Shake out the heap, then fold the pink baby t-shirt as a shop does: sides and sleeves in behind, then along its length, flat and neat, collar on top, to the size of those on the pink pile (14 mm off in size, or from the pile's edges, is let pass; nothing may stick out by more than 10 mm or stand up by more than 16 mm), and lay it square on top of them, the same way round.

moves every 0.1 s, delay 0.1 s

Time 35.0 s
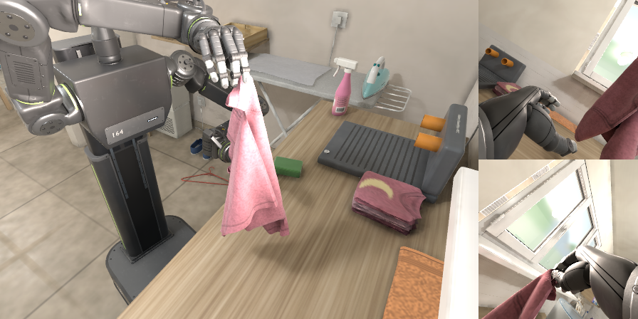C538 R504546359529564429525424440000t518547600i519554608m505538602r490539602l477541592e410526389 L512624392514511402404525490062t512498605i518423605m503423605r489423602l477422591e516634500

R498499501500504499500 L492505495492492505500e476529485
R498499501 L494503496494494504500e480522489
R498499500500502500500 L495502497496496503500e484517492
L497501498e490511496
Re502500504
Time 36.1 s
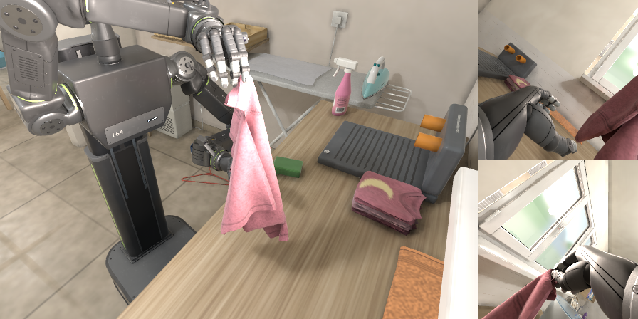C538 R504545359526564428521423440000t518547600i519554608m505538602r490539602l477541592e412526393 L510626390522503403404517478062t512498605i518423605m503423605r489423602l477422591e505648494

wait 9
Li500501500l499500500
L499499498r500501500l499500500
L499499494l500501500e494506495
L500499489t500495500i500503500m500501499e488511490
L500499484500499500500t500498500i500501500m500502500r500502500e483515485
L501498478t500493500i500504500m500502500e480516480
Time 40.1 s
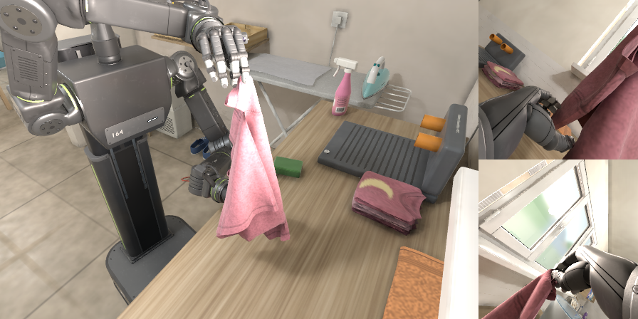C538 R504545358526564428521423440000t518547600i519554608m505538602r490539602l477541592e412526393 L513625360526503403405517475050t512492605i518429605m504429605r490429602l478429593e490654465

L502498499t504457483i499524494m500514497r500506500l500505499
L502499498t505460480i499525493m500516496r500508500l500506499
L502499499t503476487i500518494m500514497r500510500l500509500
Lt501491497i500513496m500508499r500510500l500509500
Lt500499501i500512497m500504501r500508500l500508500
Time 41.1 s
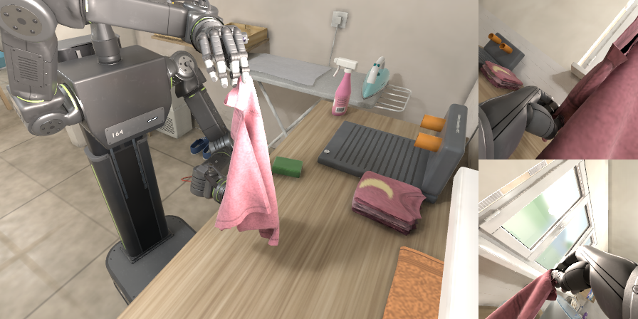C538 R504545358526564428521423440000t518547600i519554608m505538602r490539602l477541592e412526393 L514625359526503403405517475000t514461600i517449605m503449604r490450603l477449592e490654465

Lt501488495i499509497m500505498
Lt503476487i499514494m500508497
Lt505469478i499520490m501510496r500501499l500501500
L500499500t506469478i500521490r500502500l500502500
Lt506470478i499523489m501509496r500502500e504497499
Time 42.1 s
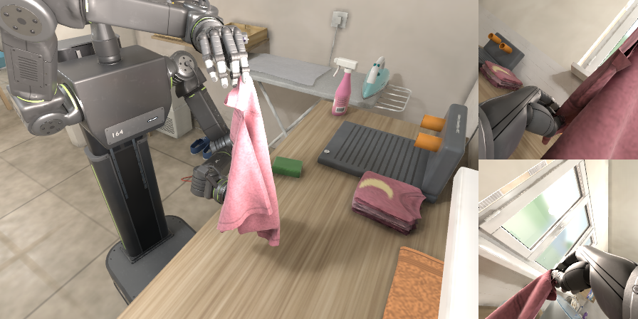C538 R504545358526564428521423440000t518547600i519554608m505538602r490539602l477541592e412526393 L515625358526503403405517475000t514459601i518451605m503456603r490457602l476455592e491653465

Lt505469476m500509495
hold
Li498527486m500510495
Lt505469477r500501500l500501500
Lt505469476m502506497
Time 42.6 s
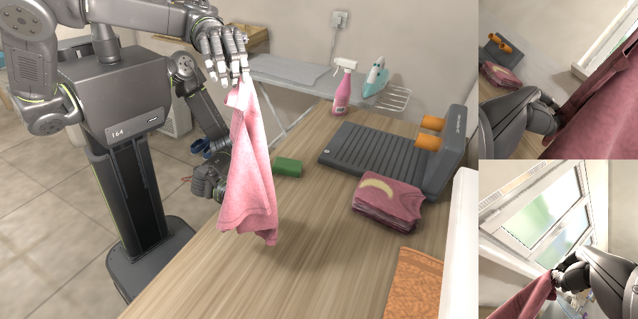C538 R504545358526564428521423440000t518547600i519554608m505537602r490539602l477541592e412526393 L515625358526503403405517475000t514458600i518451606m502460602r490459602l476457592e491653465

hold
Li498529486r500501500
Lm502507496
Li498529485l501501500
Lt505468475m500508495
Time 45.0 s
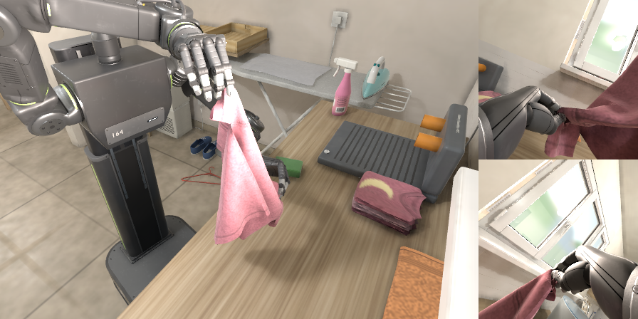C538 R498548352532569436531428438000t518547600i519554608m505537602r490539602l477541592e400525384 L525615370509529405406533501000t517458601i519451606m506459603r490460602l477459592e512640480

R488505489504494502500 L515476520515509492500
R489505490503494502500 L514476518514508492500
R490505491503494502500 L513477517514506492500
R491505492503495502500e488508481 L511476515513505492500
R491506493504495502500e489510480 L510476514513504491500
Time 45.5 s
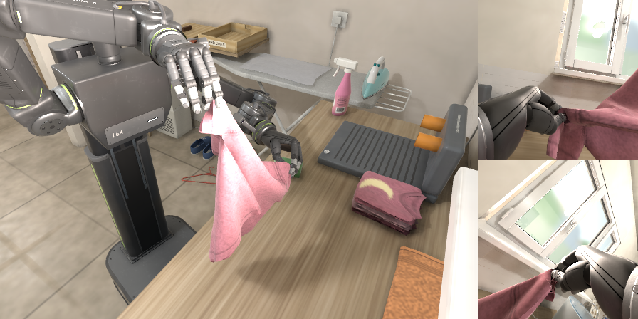C538 R494550347536573442539432438000t518547600i519554608m505537602r490539602l477541592e393526377 L532606378502548412411541520000t517457601i519451606m506459603r490460602l477459592e523624490

R492508493504495502500 L509474513513504490500
R493510492504495502500 L509472512514504490500
R493511492504495503500 L509469512515503489500
R493512493504494503500e491512482 L508467513515503489500
R493513493504494503500e492515480 L508466513516502488500
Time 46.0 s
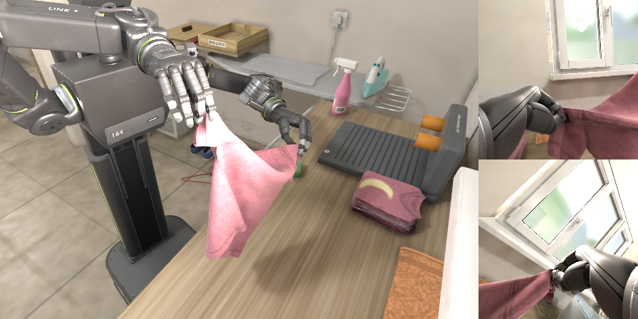C538 R491554344537578449545437437000t518547600i518554608m505537601r490539602l477541592e388530371 L536596383505564423419547534000t517458601i519450607m506459603r490460602l477459592e528611494

R493514492504495503500e492516480 L507465513516502488500
R494515492504495503500 L507465512516502488500
R494516493504495503500 L507466512515502488500
R495515494504495503500 L506467511515502489500e503470495
R495514494504495503500 L505468511514502489500e501469497
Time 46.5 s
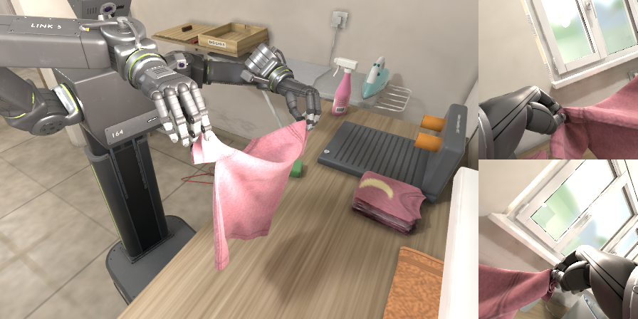C538 R489560341537582456553442438000t518547600i518554608m505536601r490539602l477541592e385535364 L540583389515578439428551547000t517457601i519450607m506459603r490460602l477459592e530598492

R495513495504496503500 L504471510513502490500e500467499
R495512495503496503500m500496498 L504473509511501491500e499467501
R496511496503497502500 L504478507510501492500e498471499
R497509497502497502500i497464482l500499500 L503481506508501493500e498477499
R498506498i497463482 L502485505506500495500e498482499
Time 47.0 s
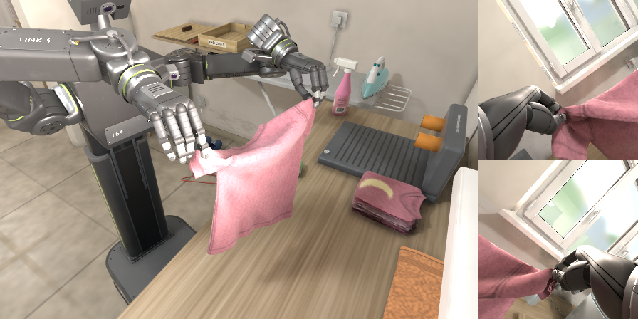C538 R488566339536585462559448438000t518548599i518555608m504533599r490539602l477541592e382538360 L543572393525585453436551558000t517457601i519450607m506459603r490460602l477459592e530585492

R498504499501499501500 L501489504504500496500e498485499
hold
hold
Rt502527478
hold
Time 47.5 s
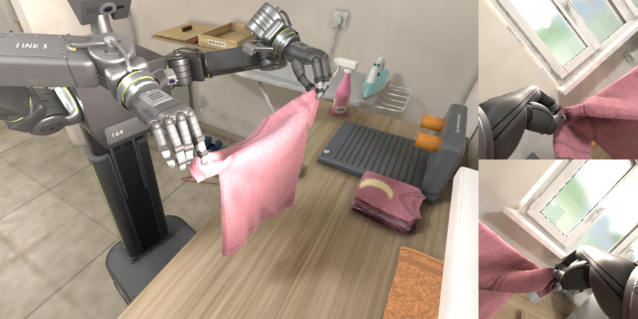C538 R487568339535586464561450438000t518549599i518555608m504532599r490539602l477540592e382539359 L544568394529586458439550561000t517457601i519450607m506459603r490460602l477459592e529580492

hold
Rt502527477i496462482m500499500
Ri496461482
hold
hold
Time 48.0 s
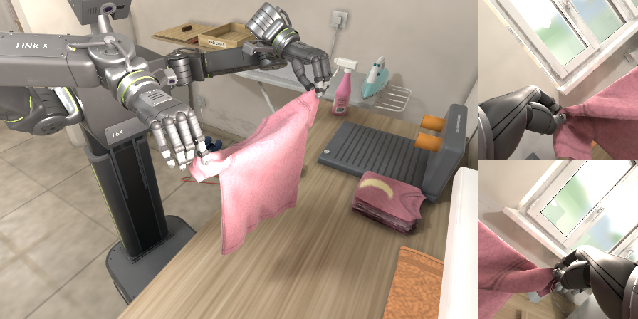C538 R487568339535586464561450438000t518550599i519556608m504532599r490539602l477540592e382539359 L544568394529586458439550561000t517457601i519450607m506459603r490460602l477459592e529579492

Rm500499499
hold
hold
hold
hold
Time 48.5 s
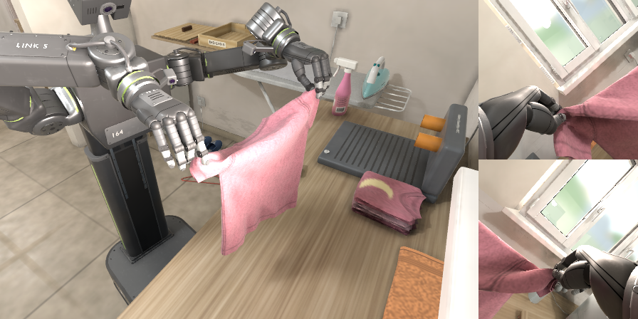C538 R487568339535586464561450438000t518550599i519556608m504531599r490539602l477540592e382539359 L544568394529586458439550561000t517457601i519450607m506459603r490460602l477459592e529580492

hold
R497471502494500495500 L499471502495500495500e497484503
R497447502490500490500 L498447503490500490500e496478502
R496448502490500490500 L498448504490500490500
R498477500495500495500 L498476502495500495500
R508540490506500505500e514512490 L508540491506500506500
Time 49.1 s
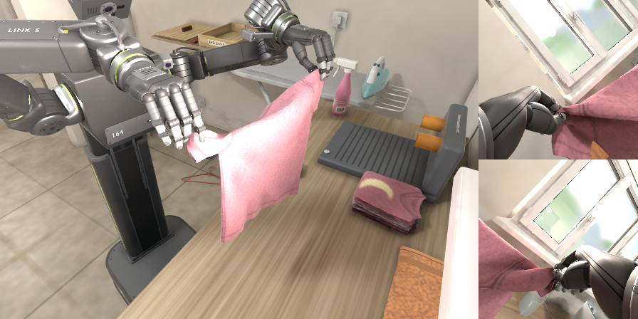C538 R487556339541581458557441443000t518550599i519556608m504531599r490539602l477540592e379537361 L544556395535580452443559557000t517457601i519450607m506459603r490460602l477459592e528574493

R518591481514500514500e529524481 L517591482514500514500
R517590482514500514500e528524482 L517590482514500514500
R508547491508500507500e514513491 L509547491507500507500
R491468508495500495500e489492506 L492467508495500495500
R478408521486500486500e474478518 L479408521486500486500
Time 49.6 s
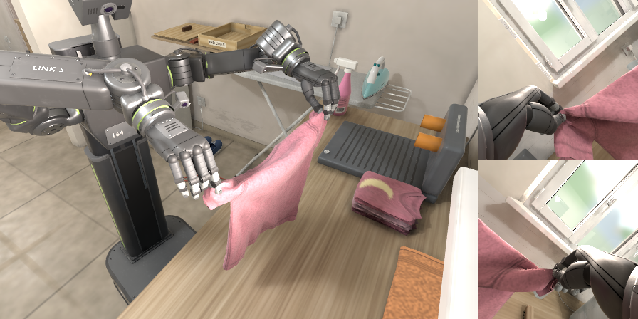C538 R492579333531589468563455436000t518550599i519556608m504531599r490539602l477540592e387543357 L549579390525589462437545563000t517457601i519450607m506459603r490460602l477459592e530581492

R478408521486500486500e476479517 L478408521486500486500
R488451511492500492500e490490509 L488452511493500492500
R508527491503500503500e512508493 L508527491504500503500
R523582477511500511500i495460481e529522483 L523582477512500511500
R522582478512500512500e528522483 L521582478511500512500
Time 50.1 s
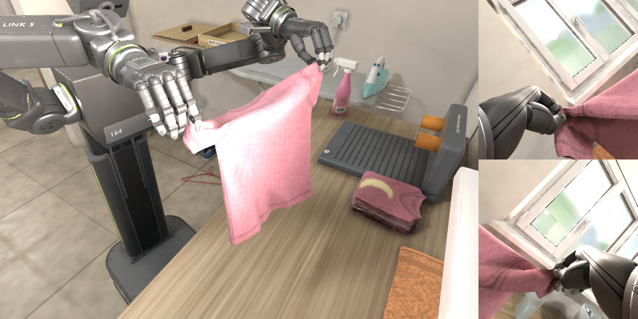C538 R487556338542580458556440443000t517551599i519556608m504531599r490539602l477540592e380538361 L544556395536580452443559557000t517457601i519450607m506459603r490460602l477459592e528575493

R511550489 L511550489507500507500
hold
R494502504
L496499503
hold
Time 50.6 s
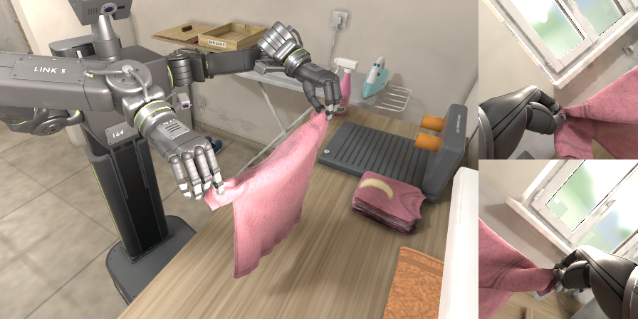C538 R492577333533588466562453437000t517551598i520556608m504531599r490539602l477540592e387543357 L549577390527588460438547563000t517457601i519450607m506459603r490460602l477459592e530581491

hold
hold
hold
hold
R497498502 L497497502
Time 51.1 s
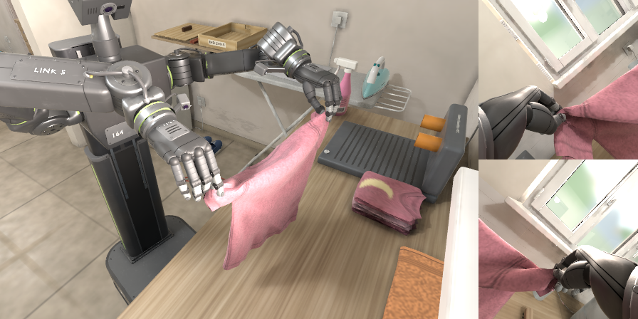C538 R493578333533588466562453437000t517551598i520556608m504531599r490539602l477540592e387543357 L550578389527588461438547563000t517457601i519450607m506459603r490460602l477459592e530581491

hold
hold
R499499501
hold
hold
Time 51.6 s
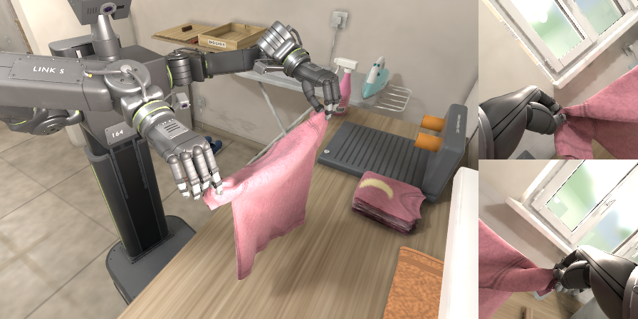C538 R492578333533588466562453437000t517551598i520556608m504531599r490539602l477540592e387543357 L549578390527588461438547563000t517457601i519450607m506459603r490460602l477459592e530581491

hold
hold
hold
hold
hold
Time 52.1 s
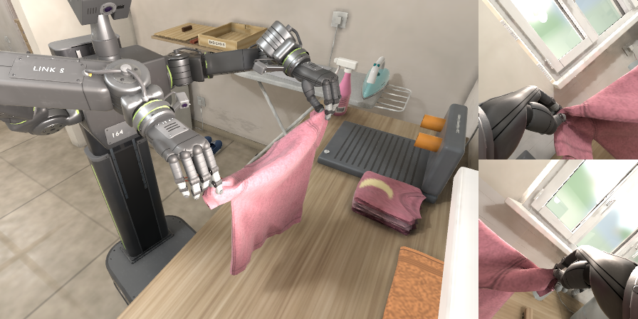C538 R492577333533588466562453437000t517551598i520556608m504531599r490539602l477540592e387543357 L549578390527588461438547563000t517457601i519450607m506459603r490460602l477459592e530581491

hold
hold
hold
hold
hold
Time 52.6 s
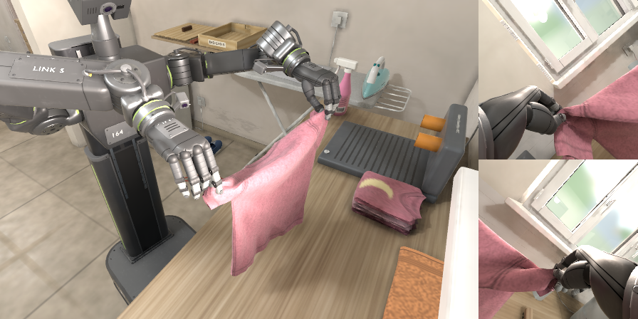C538 R492577333533588466562453437000t517551598i520556608m504531599r490539602l477540592e387543357 L549578390527588461438547563000t517457601i519450607m506459603r490460602l477459592e530581491

hold
hold
hold
hold
hold
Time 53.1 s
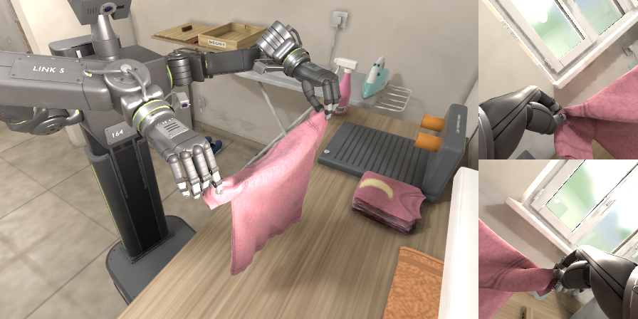C538 R492577333533588466562453437000t517551598i520556608m504531599r490539602l477540592e387543357 L549578390527588461438547563000t517457601i519450607m506459603r490460602l477459592e530581491

hold
hold
hold
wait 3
R501500498 L501499498
R504500494499500499500 L504499494499500499500
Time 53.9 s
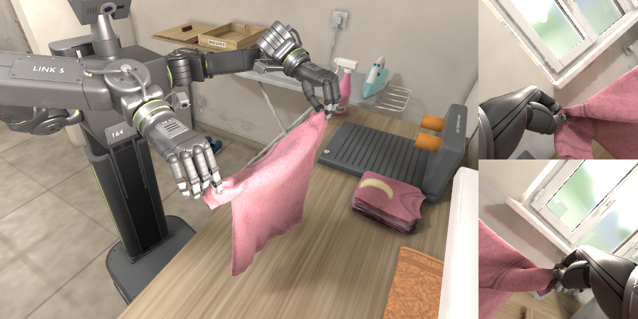C538 R492577333533588466562453437000t517551598i520556608m504531599r490539602l477540592e387543357 L549578390527588461438547563000t517457601i519450607m506459603r490460602l477459592e530581491

R509501488498500498500 L509499488498500498500
R514502482496500496500 L514499482496500497500
R520504476495500495500 L519499476495500495500
R524505472494500494500e523513496 L523500472494500494500
R527506468494500494500e527515496 L527499468494500494500e498503475
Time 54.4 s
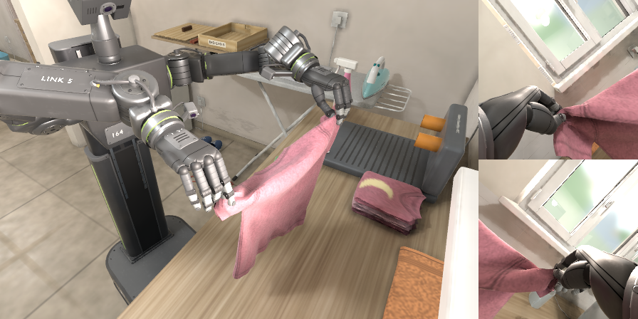C538 R498578327536585463560448439000t517551598i519556608m504531599r490539602l477540592e391546355 L555577383530585457440552561000t517457601i519450607m506459603r490460602l477459592e530582487

R528506466494500494500e529518496 L529499466493500493500e497503472
R530507465493500493500e531522496 L530499464493500493500e496503469
R530508464493500493500e533525496 L530499464493500493500
R529509465493500493500e533527497 L529499465493500493500
R527509467493500493500e533528498 L527498467493500493500
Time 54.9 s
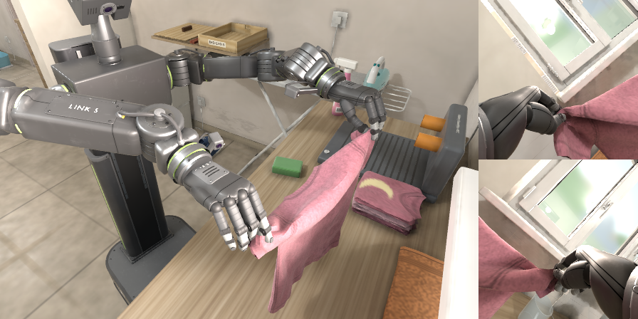C538 R511581312543579456555438444000t517551599i519556608m504531599r490539602l477540592e402552354 L568577368537579450445561556000t517458601i519450607m506459603r490460602l477459592e528583475

R524509471493500493500e531527500 L524499471493500493500
R521509475494500494500 L520498475494499494500
R516510482t503525478 L515498482495499495500
R510510488497500497500 L510499487
R504511494 L505502494
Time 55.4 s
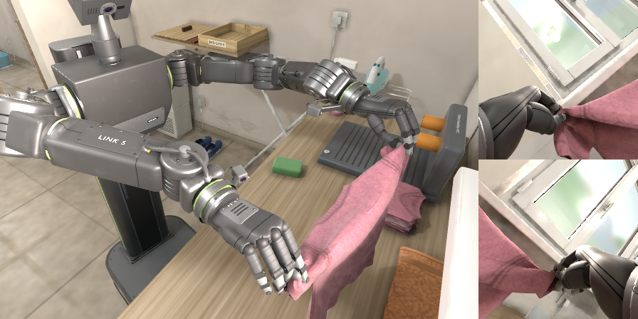C538 R521585301549572451551431449000t514552598i520552608m504531598r490539602l477540592e413562354 L577577357542572445449569551000t517458601i518450607m506459603r490460602l477459592e525584463

R500513499t506524479 L500505499
R497516502500500500500 L497511503500500500500
R495519505i494466482 L494516506501500501500
R493521507501500501500 L492521507
R492523508502500502500 L491525509502500502500
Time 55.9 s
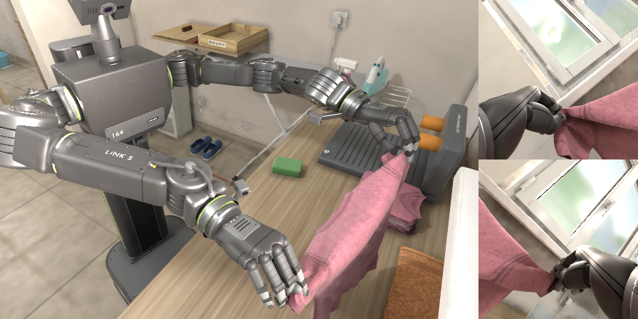C538 R521592301549572450550430449000t513553598i520551608m504531598r490539602l477540592e414567353 L577581356543571445449570551000t517458601i518450607m506459603r490460602l477459592e525586462

R491524509 L491526510502500502500
R490524509502500502500i494467483e496505496 L490527510502500502500
R489524510503500502500 L488526512502500502500
R488524512503500502500 L486525513502500502500
R485524514503500502500 L484525516503500502500
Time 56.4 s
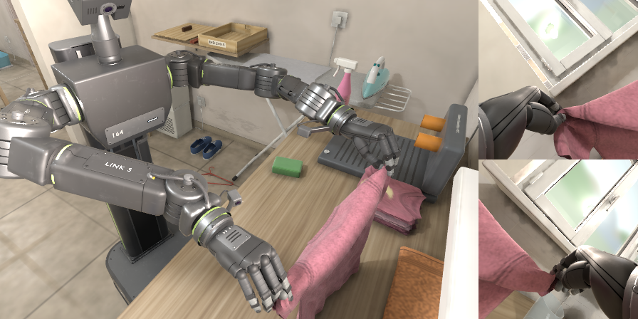C538 R518602304547574452552433447000t513553597i520550607m504531598r490539602l477540592e411569350 L574592360541574446448567552000t517458601i518450607m506459603r490460602l477459592e527592468

R483524516502499503500 L482525518503500503500e504511520
R481525518503499503500 L480527520503499503500e504510521
R480525520503498503500 L478527522503499503500
R479525521503499503500 L476528523503499503500
R479525522503498503500 L476527524503499503500
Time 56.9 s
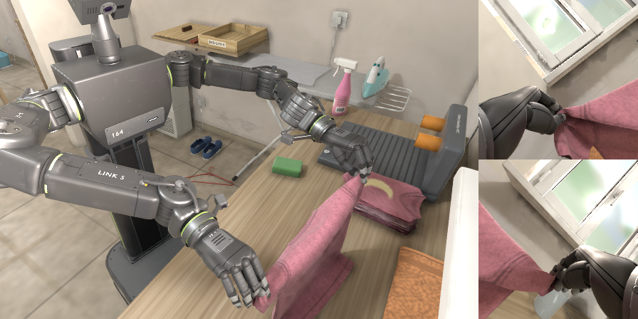C538 R511613311545578456555437446000t513553597i520550607m504531598r490539602l477540592e406571347 L566603368539577450445563554000t517458601i518450607m506459603r490460602l477459592e529598477

R479524521503498503500e488504495 L476527524503498503500
R480524520503498503500 L477527524503498503500
R480523520503499503500 L477526523503499503500
R480523520503499503500 L477526522503499503500
R480523520503499503500 L477526523503499503500
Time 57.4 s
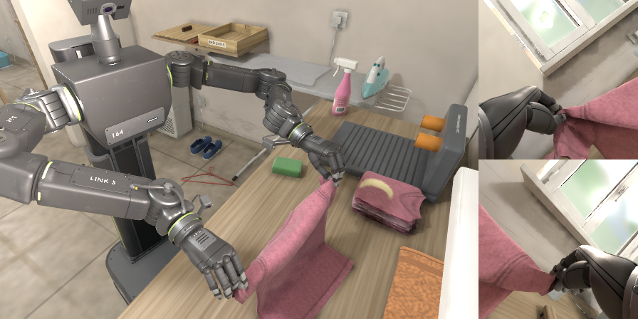C538 R502623319543581460559441445000t513553597i520549607m504531598r490539602l477540592e400573344 L557615378537580453441559555000t517458601i518450607m506459603r490460602l477459592e529603486

R480524520503499503500e492506496 L476526523503499503500e499507518
R480523520503499503500e493506497 L476526524503499503500
R480522520503499503500 L476526524503499503500
R480522519503499503500 L477525523503499503500
R481520518503499503500e490518495 L478524522503499503500
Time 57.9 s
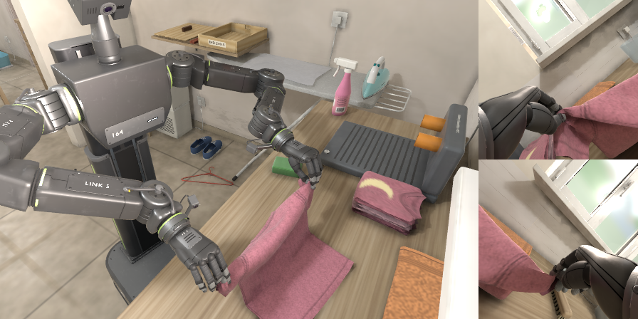C538 R494633328540584463562446443000t513553597i520549607m504531598r490539602l477540592e395576343 L547626387534583457438555556000t517458601i518450607m506459603r490460602l477459592e528607494

R483519517502498503500 L480522520503499503500
R484517515502498503500 L481521519503499503500
R486516514502498502500 L482520517503499503500
R487514513502498502500 L484519517503498503500
R488513512502498502500 L484519516
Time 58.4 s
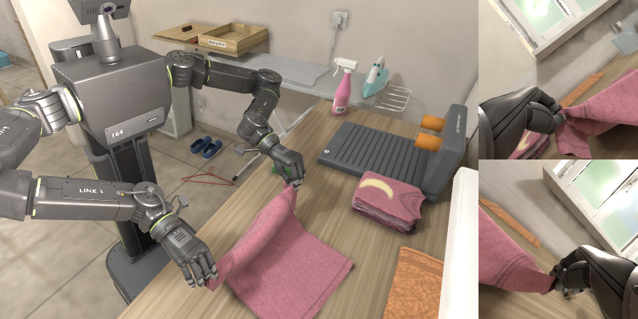C538 R488640334538587467565450443000t513553597i520549607m504531598r490539602l477540592e391581341 L539635395532586460435550557000t517457601i518450607m506459603r490460602l477459592e527610500

R488512512502498502500 L485518515502498502500
R488512511502499502500 L486516513502498502500
R490510510502499502500 L488514512502498502500
R492508507502499502500e499500500 L490511509e499501502
R494505505 L493508507501499501500
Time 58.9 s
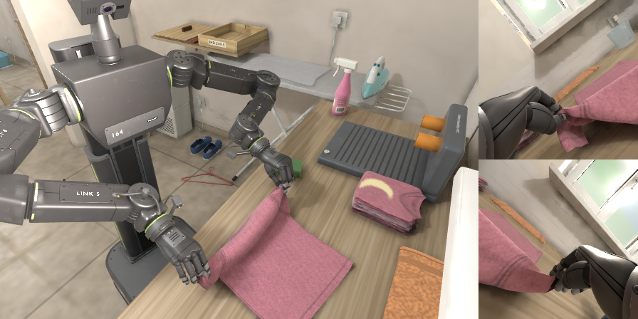C538 R484646338536588470568453443000t513553597i520549607m504531598r490539602l477540592e388584340 L534642400530588463432547556000t517457601i518450607m506459603r490460602l477459592e526613503

hold
R498501502 L497502503
L498500501
hold
hold
hold
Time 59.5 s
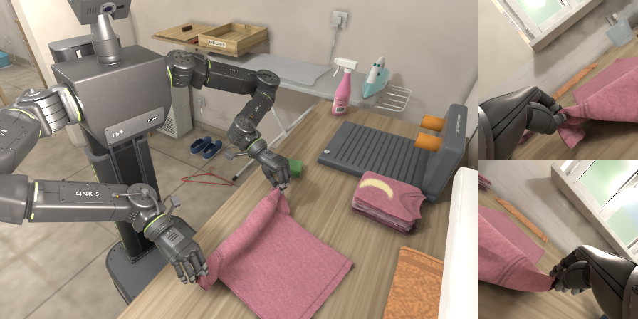C538 R483647339535589471568455443000t513553597i520549607m504531598r490539602l477540592e388583340 L532644402530589464431546556000t517457601i518450607m506459603r490460602l477459592e526612504

hold
R500500500 L500500500
R500501500
L500500500
R500500500 L500500500
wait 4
R500500500 L499500499501499500500
R501502499 L499502496
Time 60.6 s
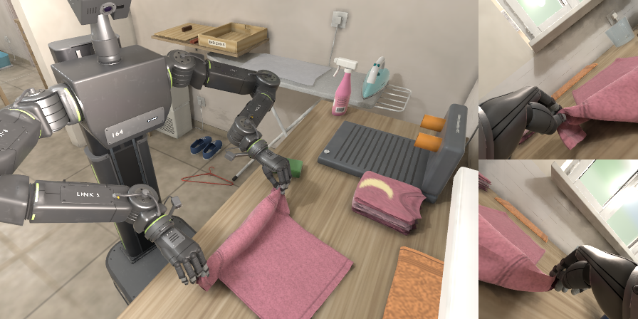C538 R483647339535589471568455443000t513553597i520549607m504531598r490539602l477540592e389584340 L533644401530589464431546556000t517457601i518450607m506459603r490460602l477459592e526613504

R503504497500499501500 L500505493503499499500
R505506495 L500508490504498498500
R507508494501500501500 L501511488505498498500
R507509494501500501500 L500512487504498498500
R505509495501500501500 L500512489504498499500
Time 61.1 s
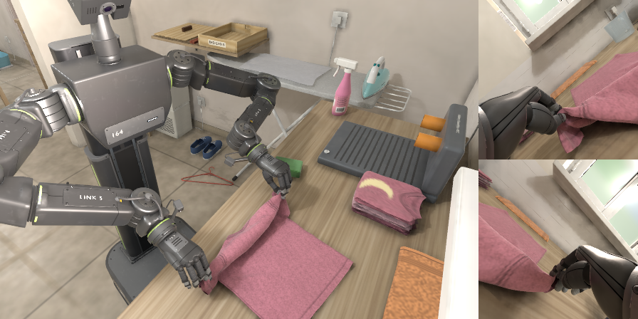C538 R485649338534590472569455443000t513553597i520549607m504531598r490539602l477540592e390585340 L533647398532590468431544557000t517457601i518450607m506459603r490460602l477459592e526614499

R504509497501500502500 L499512492504498500500
R502509498502500502500 L499511495503499501500
R501508500502500503500 L499511497503500502500
R500508500503500503500e508498502 L498511499503500503500
R499508500503500504500e507498501 L498511500503500504500e500501495
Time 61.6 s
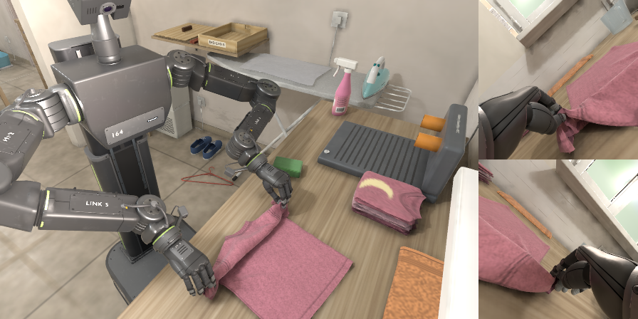C538 R487653336532591474571459442000t512553597i520548607m504531598r490539602l477540592e392586341 L533652395532591474430541558000t517458601i518450607m506459603r490460602l477459592e526617494

R499507501504500504500e505500501 L498510501503500504500
R499505501503500504500e502504500 L498507501503500504500
R498504502503500504500e501503500 L498505502503500504500
R497502502503500503500e500503500 L497503504503500503500
R495501504503500503500 L497502507503500503500
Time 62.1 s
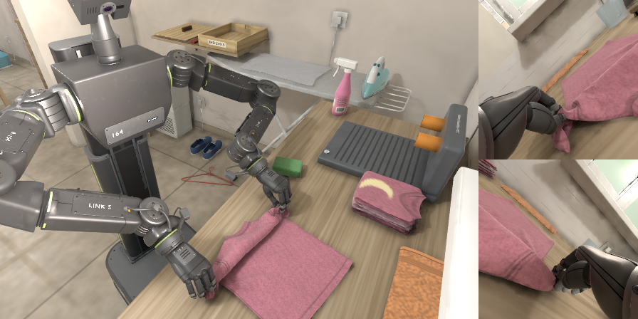C538 R486656336527594478573465441000t512553597i520548607m504531598r490539602l477540592e394586341 L533656395527594478427535559000t517458601i518450607m506459603r490460602l477459592e526617493

R493500506503500503500 L496501510503499503500
R491500508502499503500 L495500513503499503500
R490500508502499503500 L494500515503499503500
R490500509502499503500 L494500515503499503500
R490500509502499503500 L494500515
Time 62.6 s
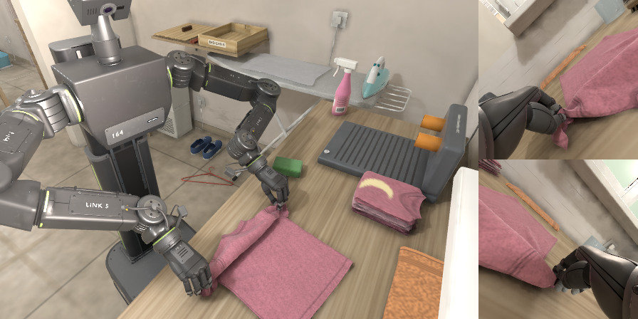C538 R484657339523596482574471440000t512553597i520548607m504531598r490539602l477540592e392586341 L531657399523596482426529560000t517458601i518450607m506459603r490460602l477459592e526617495

R491500508502499503500 L494500514502499502500
R491500507 L495500513502500502500
R493500506502500501500 L496500510501500502500
R494500505501500501500 L497500508
hold
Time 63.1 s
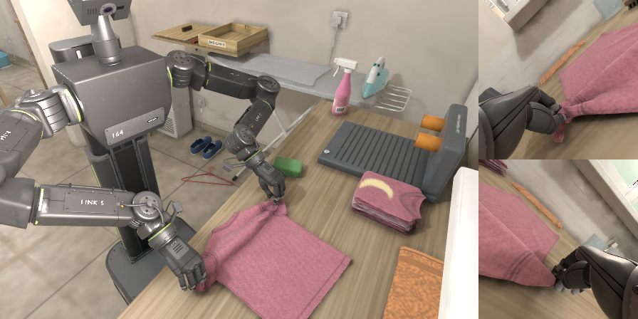C538 R480657342520597484576475440000t512553597i520548607m504531598r490539602l477540592e390585340 L529657405520597484424525560000t517458601i518450607m506459603r490460602l477459592e526616499

hold
hold
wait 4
R499499500501500501500t506520484i495472485m500501501l500501500 L499499501501500501500t502471479i497527486m498507496l500499500
Rt503506496i496481492m500506504r499503500l500503500 L499499500502500502500t499485491i498518492m498503498r500496500l499496500
R500499500503500503500t501483505i498497497m499514505r500507499l499509500 L500499500503500503500t496509502i499502498m499490502r500488500l498486501
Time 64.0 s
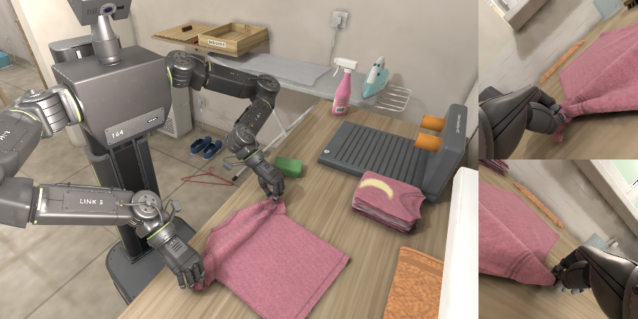C538 R479657342519597485576476440000t512553597i520547607m504531598r490539602l477540592e390585340 L529657406519597485424524560000t517457601i518450607m505460603r490460602l477459592e526616500

R500499500504500504500t501480507i498500499m499513506r500506500l499506500 L500499500504500505500t496511504i500503499m500491504r500492500l500494500
R500499500505500506500t501471508i498504499m499521507r500508500l500508500 L500498500504500506500t496519504i501498499m500485504r500492500l500493499
R500499500505500506500t501471509i498503500m499520509r500504501l501504500 L500498500505500506500t496514503i500500499m500491502r500498500l501498499
R500498500504500506500t502461509i499510500m499528509r500508500l500507500 L500498500504500505500t499511500i500493499m500492500r500493500l500493500
R500497500504500505500t503460510i498508500m499527510r500503500l500503500 L500498500504500505500t500501500i500498500m500500499r500498500l500497500e502494494
